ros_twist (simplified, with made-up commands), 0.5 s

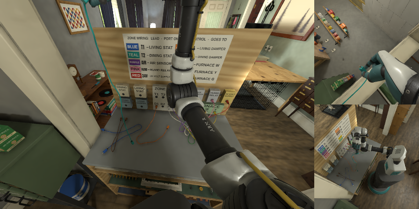R 415 -44 1596, 22 75 -62, -14 66 74, 1, tips 16 36 125, 16 59 126, 7 45 63, -10 43 56, -22 42 51. Base. Head -25 39. Camera 71 -40 1556, 70 -32 -63, -42 -91 0

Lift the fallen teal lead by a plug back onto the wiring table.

twist: {linear: {x: 0.000, y: 0.000, z: 0.000}, angular: {x: 0.00, y: 0.00, z: 0.00}}
gripper: {position: 0.000}
thumb: {thumb_x: 0.000, thumb_y: 0.000, thumb_z: 0.000}
index: {index_x: 0.000, index_y: 0.000, index_z: 0.000}
middle: {middle_x: 0.000, middle_y: 0.000, middle_z: 0.000}
ring: {ring_x: 0.000, ring_y: 0.000, ring_z: 0.000}
little: {little_x: 0.000, little_y: 0.000, little_z: 0.000}
cmd_vel: {linear: {x: 0.000, y: 0.000}, angular: {z: 0.000}}
head: {pan: 0.00, tilt: 0.00}
